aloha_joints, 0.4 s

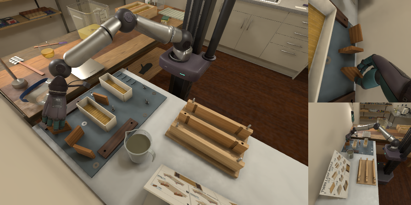R joints 34 68 39 46 -2 40 -92, 798 -163 64, 38 -25 -89, 55 84 0, 11, tips 15 34 125, 24 60 125, 6 60 125, -10 41 65, -21 39 59. Torso joints 662. Base. Camera 848 344 625, -55 -35 -76, -59 81 5
[0.588, 1.184, 0.675, 0.810, -0.037, 0.696, -1.600, 0.11, 0.015, 0.034, 0.125, 0.024, 0.060, 0.125, 0.006, 0.060, 0.125, -0.010, 0.041, 0.065, -0.021, 0.039, 0.059, 0.662, 0.000, 0.000, 0.000]

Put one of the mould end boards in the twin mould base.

[0.588, 1.184, 0.675, 0.810, -0.037, 0.696, -1.600, 0.00, 0.016, 0.045, 0.121, 0.023, 0.056, 0.124, 0.006, 0.055, 0.123, -0.010, 0.041, 0.063, -0.021, 0.039, 0.057, 0.662, 0.000, 0.000, 0.000]
